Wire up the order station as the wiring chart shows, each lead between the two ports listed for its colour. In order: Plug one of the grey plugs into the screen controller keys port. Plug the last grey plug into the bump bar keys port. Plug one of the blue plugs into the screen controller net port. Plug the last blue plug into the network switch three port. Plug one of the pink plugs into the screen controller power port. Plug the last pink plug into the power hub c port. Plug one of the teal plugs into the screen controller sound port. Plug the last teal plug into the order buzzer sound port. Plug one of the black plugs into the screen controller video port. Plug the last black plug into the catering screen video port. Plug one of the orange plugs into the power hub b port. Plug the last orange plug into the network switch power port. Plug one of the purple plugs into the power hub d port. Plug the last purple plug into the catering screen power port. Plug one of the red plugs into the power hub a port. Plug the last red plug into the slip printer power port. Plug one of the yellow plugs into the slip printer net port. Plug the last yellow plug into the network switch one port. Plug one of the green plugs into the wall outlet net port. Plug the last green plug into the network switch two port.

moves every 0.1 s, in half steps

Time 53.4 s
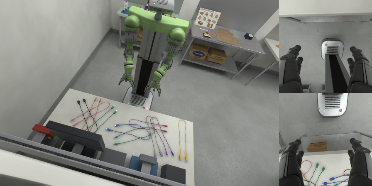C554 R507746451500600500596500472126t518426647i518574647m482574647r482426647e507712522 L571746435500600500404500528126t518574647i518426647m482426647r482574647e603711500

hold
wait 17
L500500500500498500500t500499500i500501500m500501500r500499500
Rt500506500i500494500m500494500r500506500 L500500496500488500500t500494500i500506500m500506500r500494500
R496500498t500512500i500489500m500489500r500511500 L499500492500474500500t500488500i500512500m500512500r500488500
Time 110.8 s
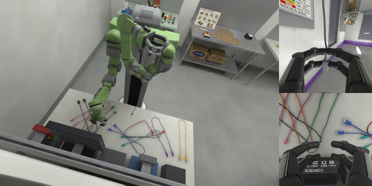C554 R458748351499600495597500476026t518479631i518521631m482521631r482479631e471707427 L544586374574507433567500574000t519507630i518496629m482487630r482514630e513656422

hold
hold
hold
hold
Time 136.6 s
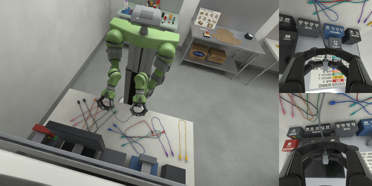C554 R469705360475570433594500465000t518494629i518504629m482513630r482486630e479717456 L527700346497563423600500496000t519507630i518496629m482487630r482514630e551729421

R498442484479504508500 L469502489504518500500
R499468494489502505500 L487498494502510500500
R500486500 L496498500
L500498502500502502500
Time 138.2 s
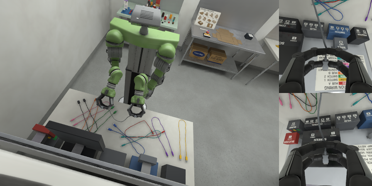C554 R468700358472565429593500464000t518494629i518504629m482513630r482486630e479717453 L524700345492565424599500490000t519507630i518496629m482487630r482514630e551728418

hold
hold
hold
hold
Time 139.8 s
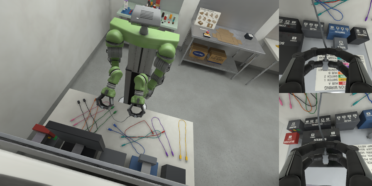C554 R468700358472565429593500464000t518494629i518504629m482513630r482486630e480717453 L524700345492565424599500490000t519507630i518496629m482487630r482514630e551728418

hold
hold
hold
hold
hold
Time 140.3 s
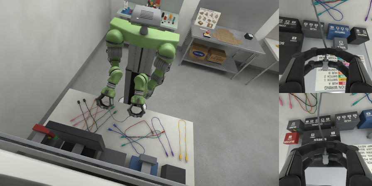C554 R468700358472565429593500464000t518494629i518504629m482513630r482486630e480717453 L524700345492565424599500490000t519507630i518496629m482487630r482514630e551728418

hold
hold
hold
hold
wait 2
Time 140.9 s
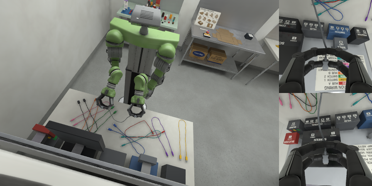C554 R468700358472565429593500464000t518494629i518504629m482513630r482486630e480717453 L524700345492565424599500490000t519507630i518496629m482487630r482514630e551728418

hold
hold
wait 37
B500498500
B500497500
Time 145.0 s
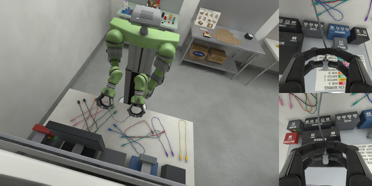C554 R468700358472565429593500464000t518494629i518504629m482513630r482486630e479717453 L524700345492565424599500490000t519507630i518496629m482487630r482514630e550728419

B500495500
B500494500
B500492500
B500491500
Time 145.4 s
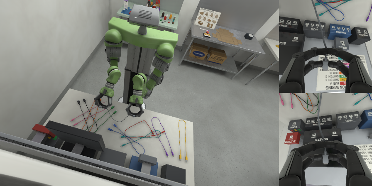C554 R465700359472565429593500464000t518494629i518504629m482513630r482486630e477717453 L521700346492565424599500490000t519507630i518496629m482487630r482514630e548728419

B500490500
B500490500
B500490500
B500490500
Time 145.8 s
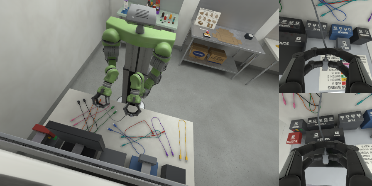C554 R461700360472565429593500464000t518494629i518504629m482513630r482486630e473717454 L516700347492565424599500490000t519507630i518497629m482487630r482514630e544728420

B500490500
B500490500
B500491500
B500492500
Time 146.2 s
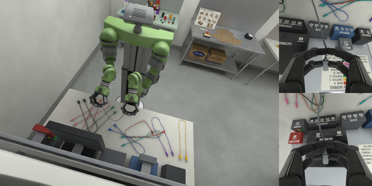C554 R457700361472565429593500464000t518494629i518504629m482513630r482486630e469717455 L512700348492565424599500490000t519507630i518497629m482487630r482514630e540728421

B500494500
B500495501
B500496501
hold
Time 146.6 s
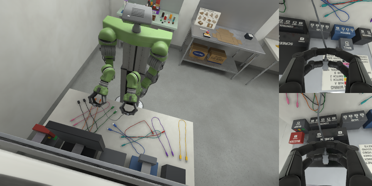C554 R455700361472565429593500464000t518494629i518504629m482513630r482486630e467717456 L511700348492565424600500490000t519507630i518497629m482487630r482514630e538728422

hold
B500499499
B500497500
B500495500
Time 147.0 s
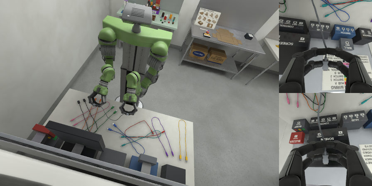C554 R455700361472565429593500464000t518494629i518504629m482513630r482486630e466717456 L510700348492565424599500490000t519507630i518497629m482487630r482514630e537728422

B500493500
B500492500
B500491500
B500490500
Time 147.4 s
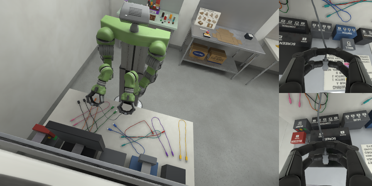C554 R451700362472565429593500464000t518494629i518504629m482513630r482486630e463717457 L507700349492565424599500490000t519507630i518497629m482487630r482514630e534728423

B500490500
B500490500
B500490500
B500490500
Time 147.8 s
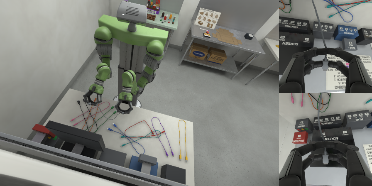C554 R447700363472565429593500464000t518494629i518504629m482513630r482486630e459717458 L502700350492565424599500490000t519507630i518497629m482487630r482514630e530728424

B500490500
B500491500
B500492501
B500494500
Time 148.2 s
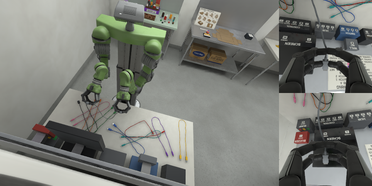C554 R443700364473565429593500464000t518494629i518504629m482513630r482486630e455717459 L499700351492565424600500490000t519507630i518497629m482487630r482514630e526728425

B500495500
hold
B500499500
B500499500
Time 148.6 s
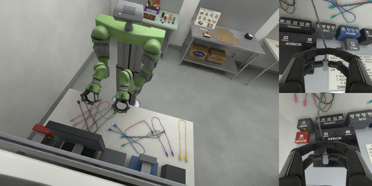C554 R442700364472565429593500464000t518494629i518504629m482513630r482486630e454717459 L498700351492565424599500490000t520507630i518496629m482487630r482514630e525728425

B500498500
B500496500
B500495500
B500493500
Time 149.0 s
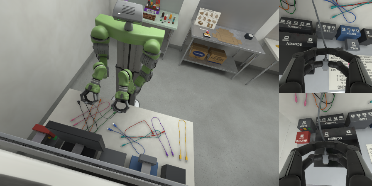C554 R441700364472565429593500464000t518494629i518504629m482513630r482486630e452717459 L496700352492565424600500490000t520507630i518496629m482487630r482514630e523728425

B500492500
B500491500
B500490500
B500490500
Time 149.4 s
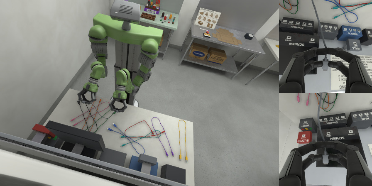C554 R437700365472565429593500464000t518494629i518504629m482513630r482486630e449717460 L493700352492565424599500490000t520507630i518496629m482487630r482514630e520728426

B500489501
B500490501
B500490500
B500491500
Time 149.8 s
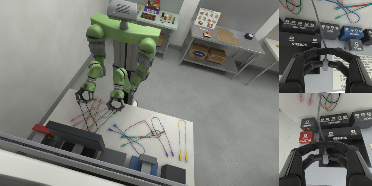C554 R433700366472565429593500464000t518494629i518504629m482513630r482486630e444717461 L488700354492565424600500490000t520507630i518496629m482487630r482514630e516728427

B500491500
B500492500
B500493500
B501495500
